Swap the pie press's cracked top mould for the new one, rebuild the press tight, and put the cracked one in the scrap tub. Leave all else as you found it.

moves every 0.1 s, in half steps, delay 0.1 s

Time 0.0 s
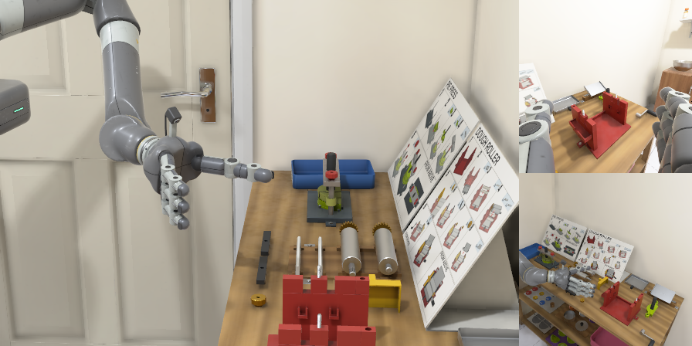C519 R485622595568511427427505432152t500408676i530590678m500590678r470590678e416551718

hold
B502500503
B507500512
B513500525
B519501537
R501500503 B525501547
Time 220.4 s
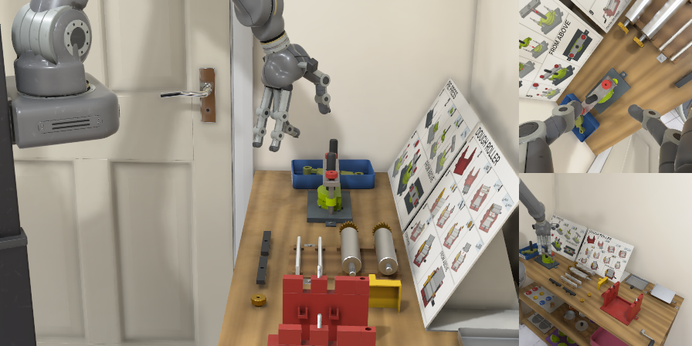C519 R528623714539591517428541444069t500453675i530624658m500545678r470625657e435486702

hold
hold
hold
hold
hold
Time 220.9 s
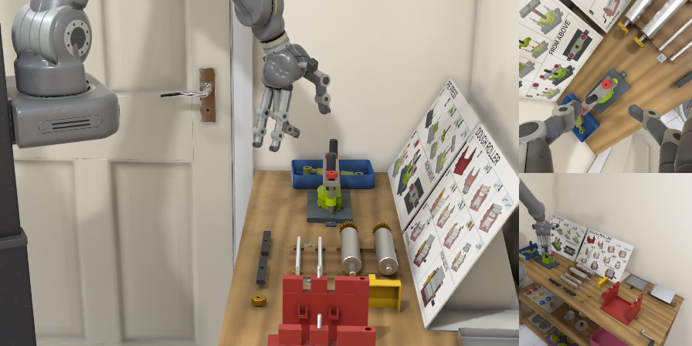C519 R528623714539591517428541444069t500453675i530624658m500545678r470625657e435486703

hold
hold
hold
hold
hold
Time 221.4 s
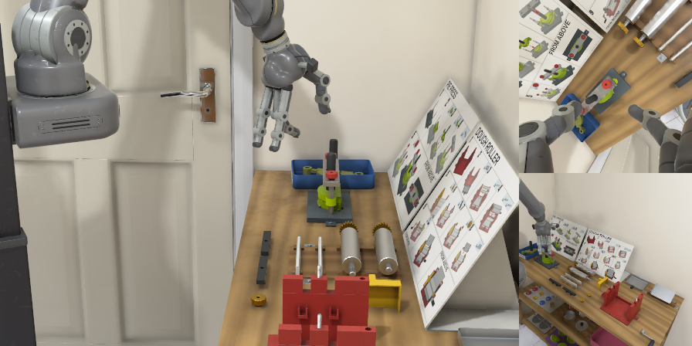C519 R528623714539591517428541444069t500453675i530624658m500545678r470625657e435486703

done
